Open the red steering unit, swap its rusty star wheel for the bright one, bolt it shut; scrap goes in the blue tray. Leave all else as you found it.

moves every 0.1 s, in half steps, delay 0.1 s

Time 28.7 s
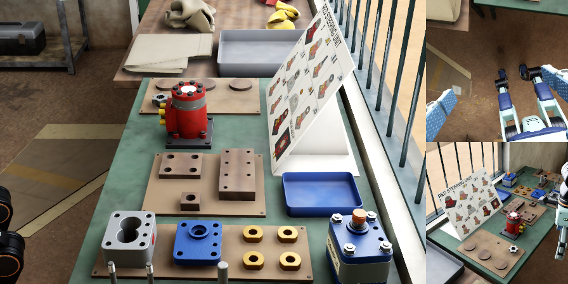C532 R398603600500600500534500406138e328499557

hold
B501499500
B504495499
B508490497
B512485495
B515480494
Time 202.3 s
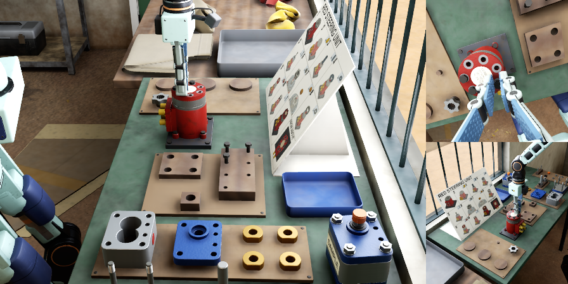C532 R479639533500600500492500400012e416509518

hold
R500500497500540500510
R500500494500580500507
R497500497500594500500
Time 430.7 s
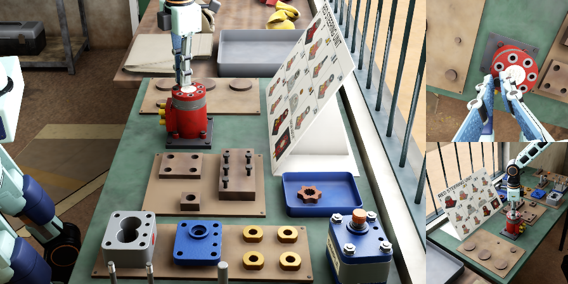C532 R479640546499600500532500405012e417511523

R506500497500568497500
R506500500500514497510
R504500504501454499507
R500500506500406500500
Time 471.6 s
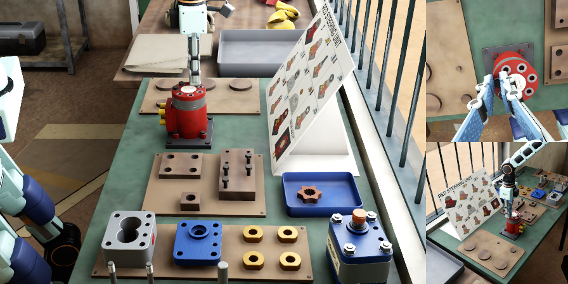C532 R486640546500600500487500401012e420514526

R498500496500618500500
R497500494499612499500
R499500499497566500500
R500500500499516501510
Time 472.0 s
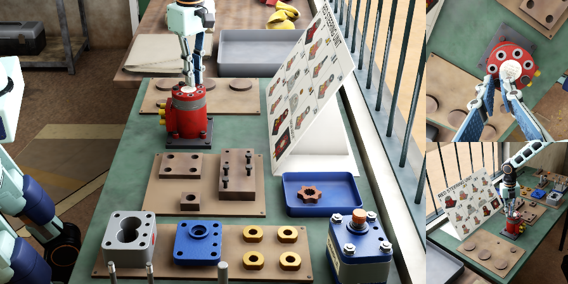C532 R485640545500600500424500435012e418514531

R503500503500454500507
R504500504501406499500
R503500506500384500500
R503500506500380500500
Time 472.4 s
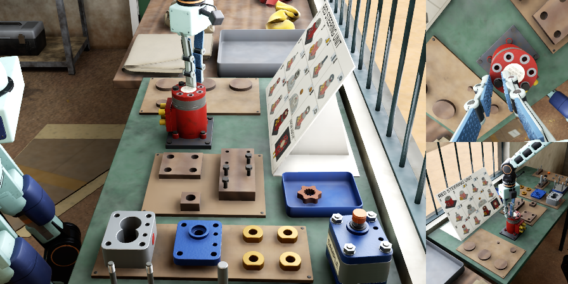C532 R486640546500600500471500404019e420514527

R500500506500380500500
R499498504501382499500
R497498506501384499500
R495500506500382500500
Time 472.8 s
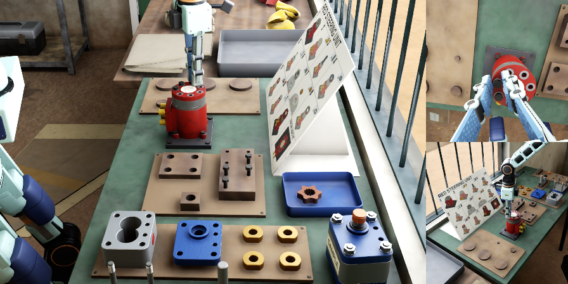C532 R485640548500600500566500425019e422513521

R496502504500382500500
R496502502500398500489
R499500499500480500500
R503500500500570500500
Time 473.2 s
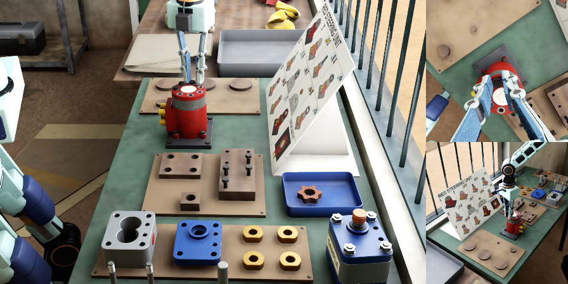C532 R485640548500600500590500456013e423514517

R507498498500610500500
R508498497500622500500
R507498496500620500500
R504498496500620500495e487502534
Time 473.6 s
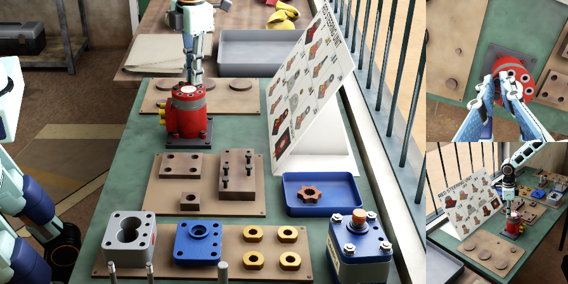C532 R485640547499600500533501405012e422514523

R503498494500620500500
R503498494499618499500
R500498494497620500500
R500498494499612501500
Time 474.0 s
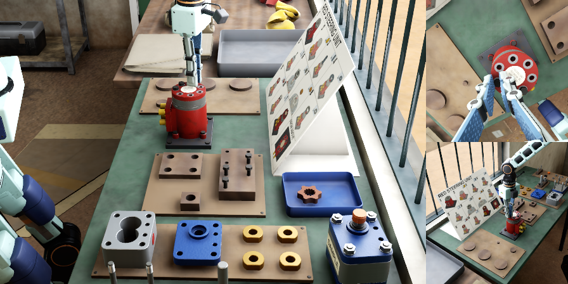C532 R485640546500600500447500415012e419514529

R500498497500572500500
hold
hold
hold
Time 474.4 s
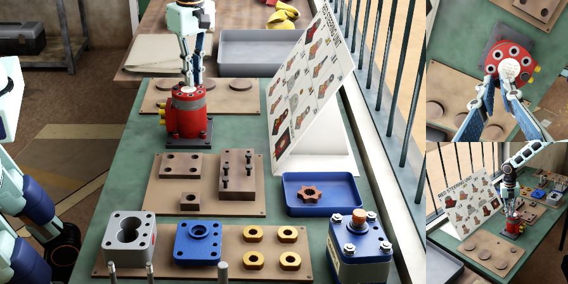C532 R485640545500600501423500436012e418514531

R504498501499452499510
R506498503499404499507
R506498505500388500500
R502500507500386500500
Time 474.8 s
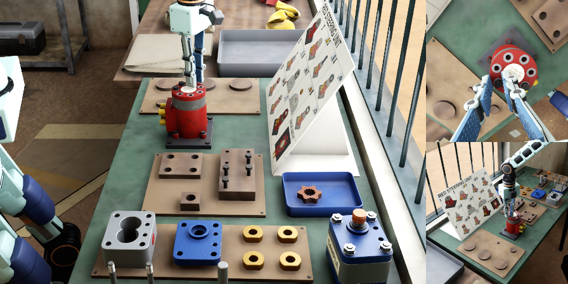C532 R486640546500600500479500402019e420514528

R500500506501388499500
R497500506501386499500
R497500506500388500500
R496500504500386500500
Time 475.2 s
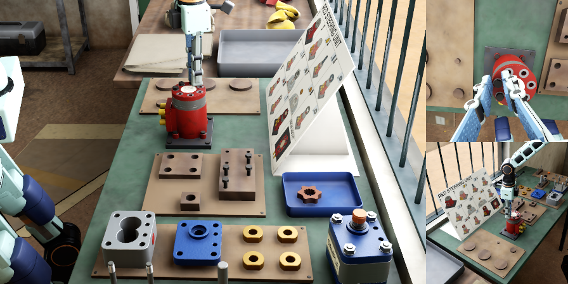C532 R486640548500600500552500414019e422514522

R496500504500388500500
R494500503500396500488
R496502502500432500500
hold
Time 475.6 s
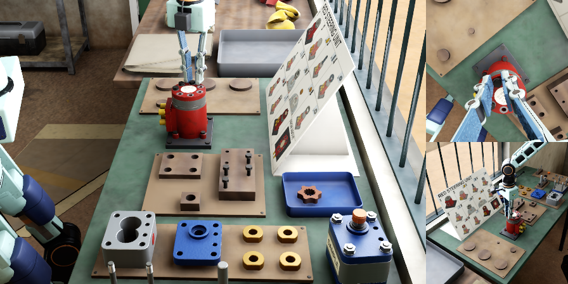C532 R485640548500600500595500469013e423513517

R501500499500498500500
hold
hold
R501500499500508500500
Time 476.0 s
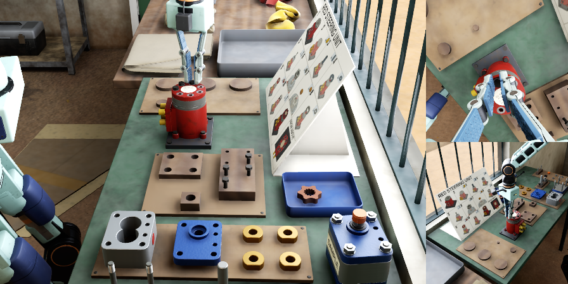C532 R485640548500600500595500470012e423514517

R504500498500540500500
R506500497500576500500
R506500497500594500500
R504500496500596500500
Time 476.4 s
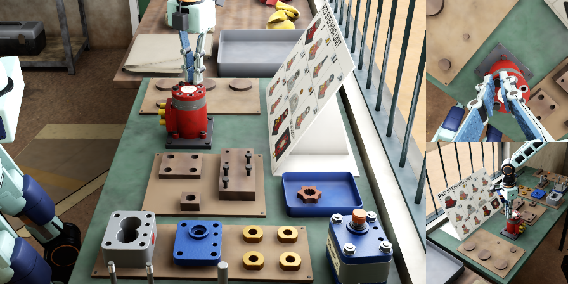C532 R485640548500600500571500430012e423514520

R504500496500598500500
R503500494499596501500
R503500494499594501500
R501500496500596500500
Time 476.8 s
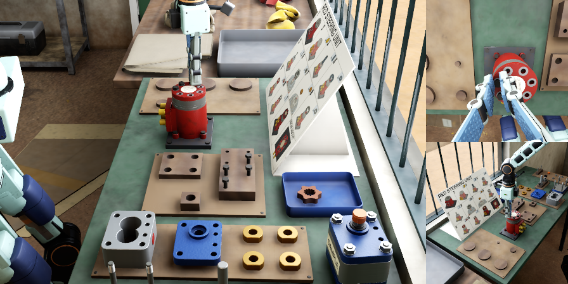C532 R486640546499600500498500400012e421514525

R500500494499594499500
R498500496499590501500
R499500499499560501500e491502521
hold
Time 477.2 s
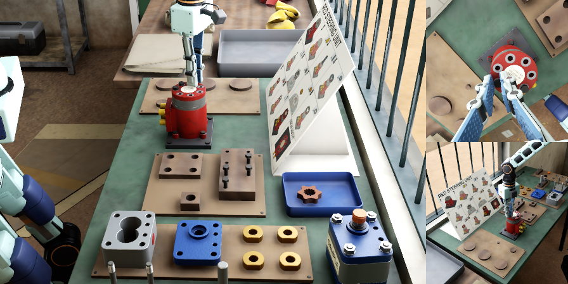C532 R486640545500600500450500414013e419514529

hold
hold
R499500501500500500510
hold
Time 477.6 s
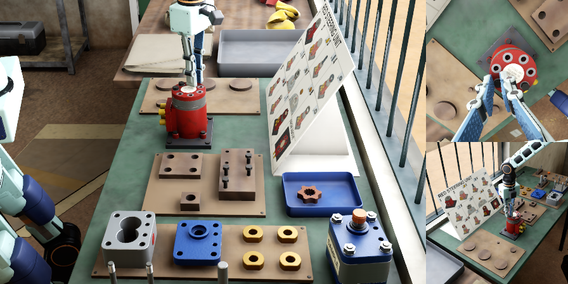C532 R486640546500600500448500414019e419514530

hold
hold
R501494499
R501480499
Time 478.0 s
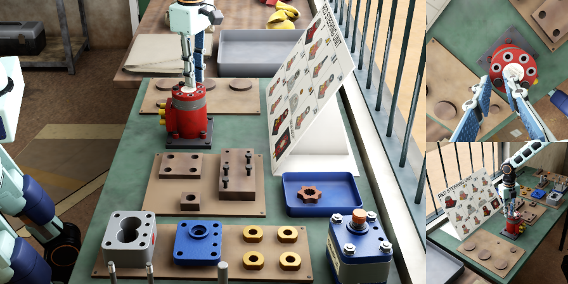C532 R486639546500600500448500414023e419514529

R507472490500502500500
R512476478500504500500
R524486460500506500500
R538496439500510500500
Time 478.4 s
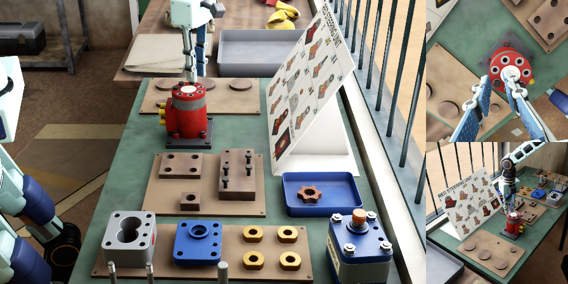C532 R489634541500600500446500416023e418513527

R550510421500514500500
R558524406500516500500
R561534403500516500500
R561544403501516499500
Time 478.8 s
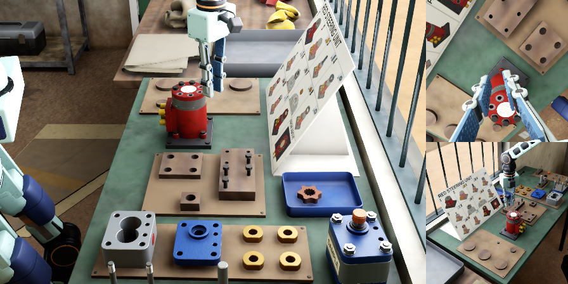C532 R502640519499600500436500424023e428518522

R560552405501516499500
R557552408499514499500
R553546418499512499500
R543538434500512497500
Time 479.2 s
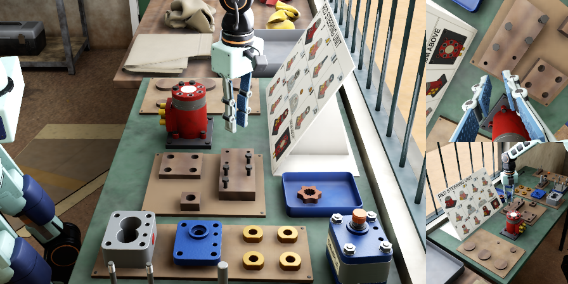C532 R514651500499600500428500431023e442529514

R530534451500510497500
R519536468
R510536487
R506532497
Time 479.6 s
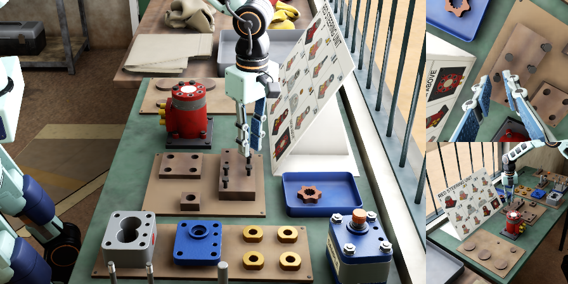C532 R517658494500600500426500433024e448536510

R501522501
R500510500
hold
hold
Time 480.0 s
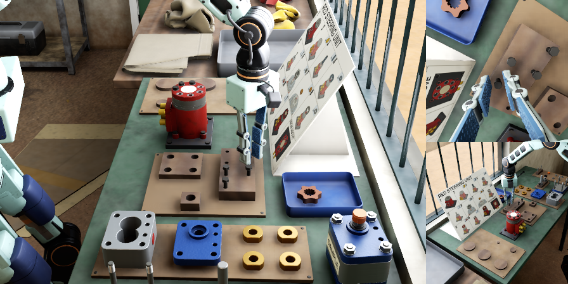C532 R518661494500600500426500433023e449538510

hold
R500500503500504500484
hold
R500500500500502500500
hold
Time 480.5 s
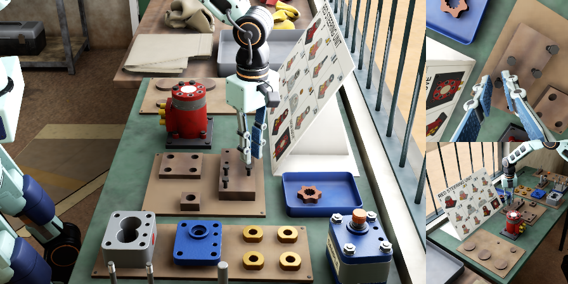C532 R518661494500600500424500434013e449537510

R500500500
R500498500
R500484500
R500468500
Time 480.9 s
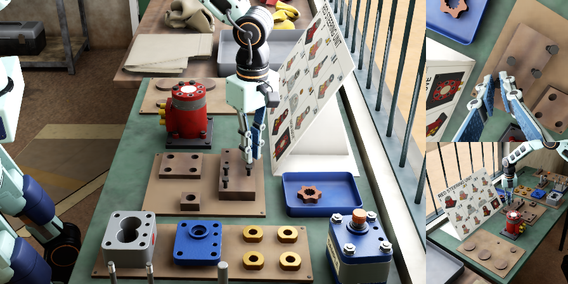C532 R518660494500600500424500435012e448537510

R500456500
R499450501
R495450506500498500500
R490450510499496501500
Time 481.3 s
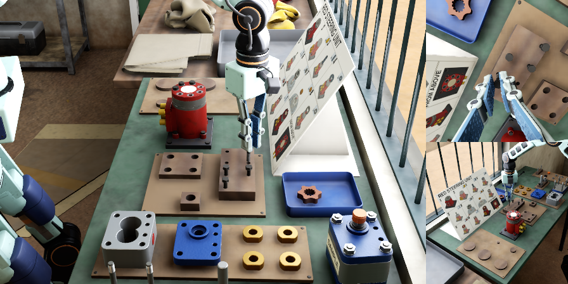C532 R517650494501600500425501434012e444531511

R477452522499490501500
R463452536501482501500
R445450555501474501500
R433448566499468501500
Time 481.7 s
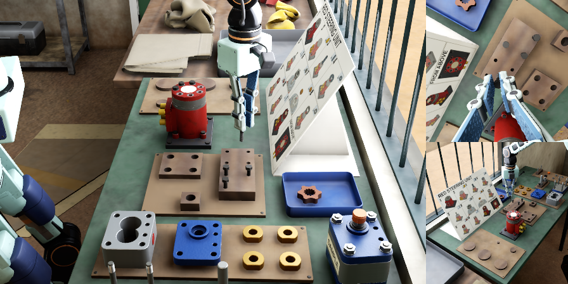C532 R511640500501600500432501427012e435522513

R426446576499464501500
R423444579500462503500
R423446576500462503500
R426454573500464503500
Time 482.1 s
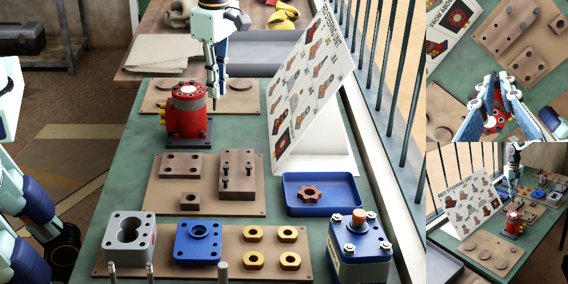C532 R495628517501600500453500411012e418510516

R433472568501466501500
R442488558501472501500
R456496544500480503500
R474500528499488501500
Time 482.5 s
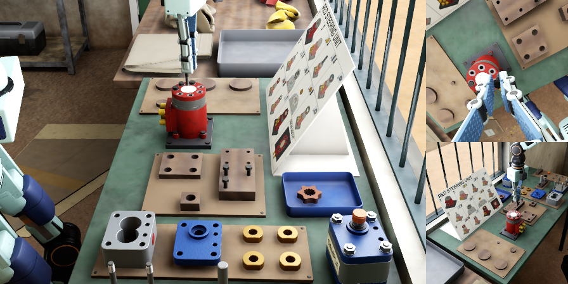C532 R481622531500600500476500403012e407505516

R489502514500492500500
R497500503
R499498499501500501500
hold
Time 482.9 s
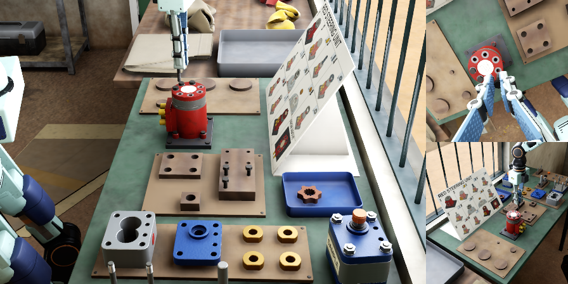C532 R479622533500600500480500402012e407504516

hold
R501514501
R500528503
R499534501
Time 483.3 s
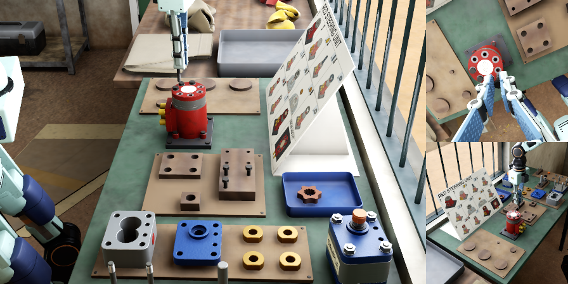C532 R479624533500600500480500402012e408505517

R500532500
R500526500
R500522500
R500512500
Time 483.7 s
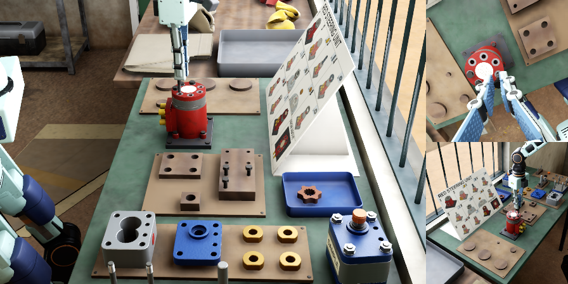C532 R479631533500600500480500402012e411507518

hold
hold
R500510500
R500520500
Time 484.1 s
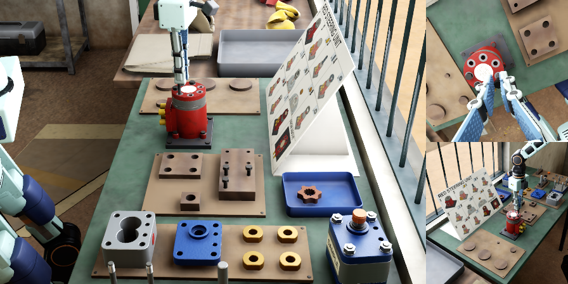C532 R479632533500600500480500402012e412507519

R500526500
R500526500
R500524500
R501520499
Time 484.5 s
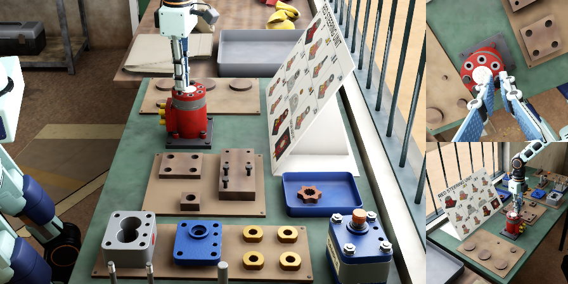C532 R479638533500600500479500402012e415509520

R500512500
hold
hold
R500502500500544500500
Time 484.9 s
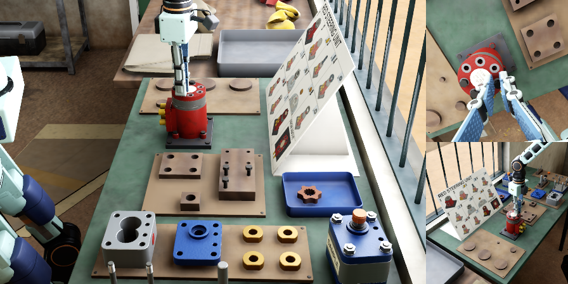C532 R479639533500600500479500402012e416509520

R498502496500590500500
R497502497500608500500e490502531
R497502497500608500500
R496502499499608501500
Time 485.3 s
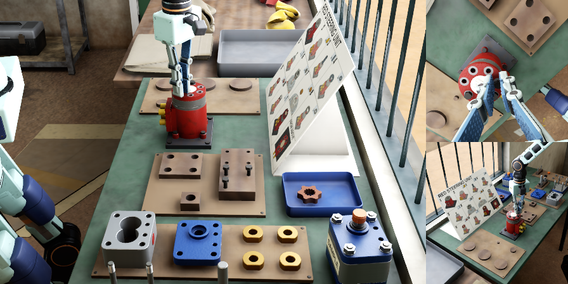C532 R478639532500600501420501440012e414509525

R494502500499610501500
R494504503499608501500
R494504503499606501500
R495504506499608501500
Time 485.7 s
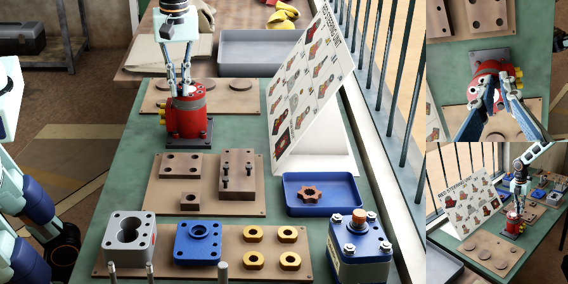C532 R477639531500600500400500506012e411510531

R495504506499600501500
R497504506500564500500
R502504504500514500510
R503504503500456500507
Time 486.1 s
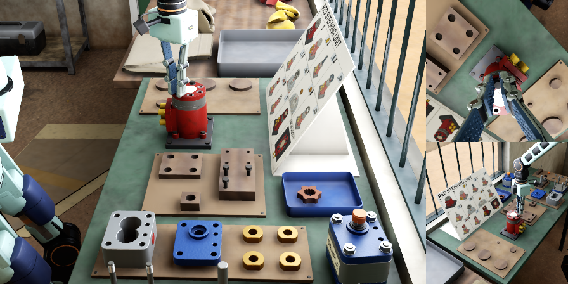C532 R476639532501600500419501559012e410511535

R507502501500408500500
R507500498501384499500
R507500498501382499500
R507500501500382500500
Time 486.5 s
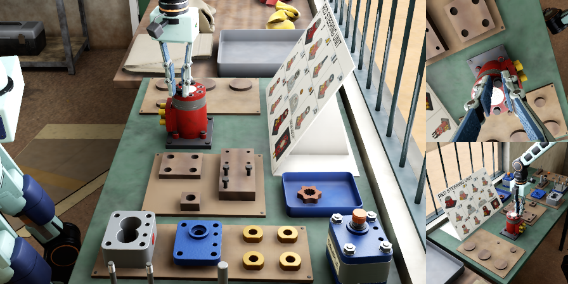C532 R477640532501600500400501495019e412510528

R509500503500382500500
R506500503500382500500
R504500504500382500500
R504500507501380499500
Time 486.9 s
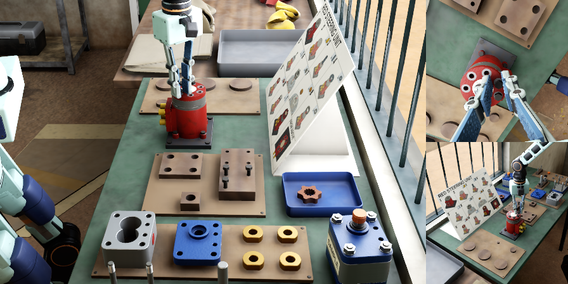C532 R479640532500600500441500419019e415510523

R503500506501398499489
R500498500500480500500
R497500497500568503500
R496500496501612501500
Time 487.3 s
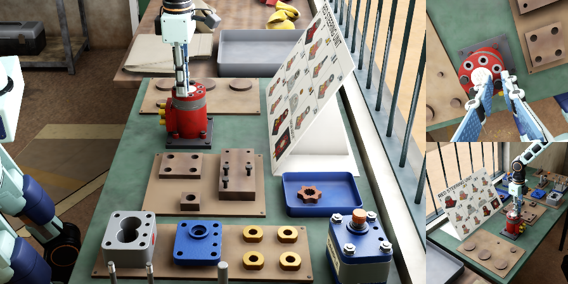C532 R479640533500600500466500406012e416509521

R494500497500618500500
R493500499499622501495
R493500502499620501500e487506537
R493502502499620501500
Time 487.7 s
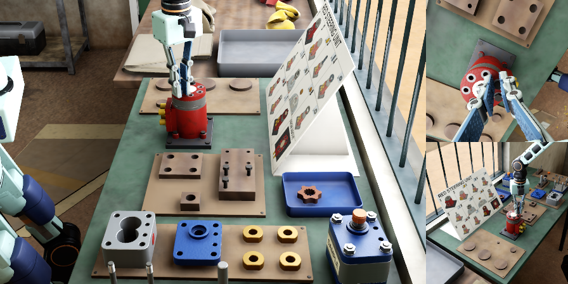C532 R478640531500600500410500457012e413510527

R493502504500620500500
R493502507500622500500
R495502509500610503500
R499502507501568501500
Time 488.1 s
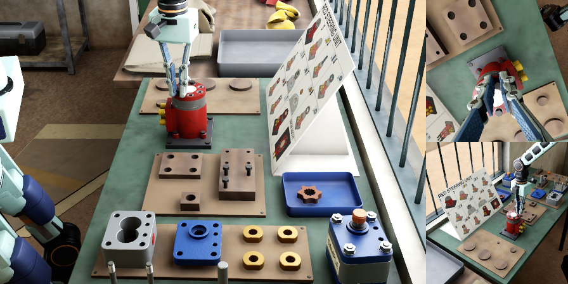C532 R476640531500600500410500543012e410511534

R502502507500516500510
R504502504500456500507
R506500500500406500500
R508500497501384499500
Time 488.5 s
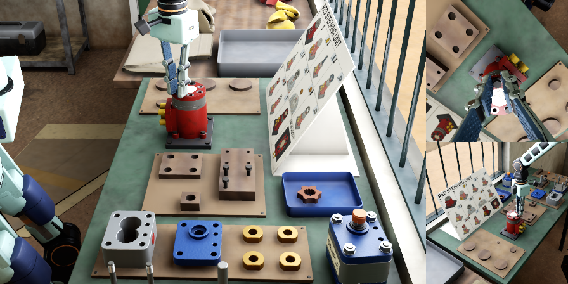C532 R477640532500600499408500539019e411511532

R508500500501382499500
R507500501501382499500
R506500503500380500500
R506500503500380500500
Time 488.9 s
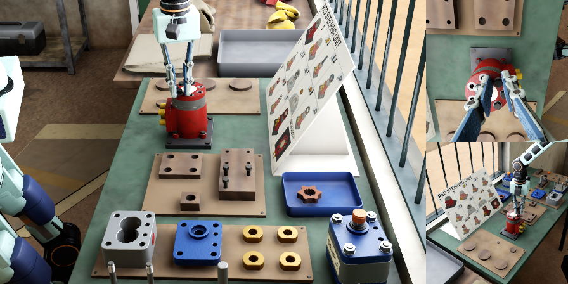C532 R478640532500600500412500452019e414510525

R506500505500382500500
R503500506501380499500
R502500504501400499490
R500498500500482500500
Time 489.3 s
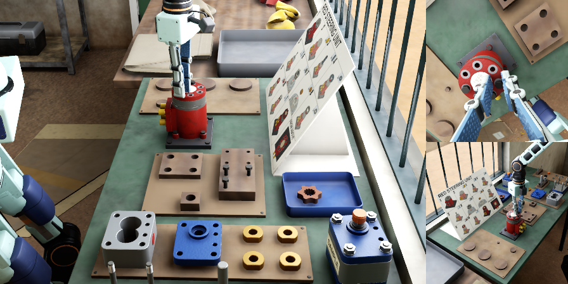C532 R479640533500600500481500402019e416509520

R500500497500570503500
R497500497501612501495
R496500496500622500500
R496500499499620501495
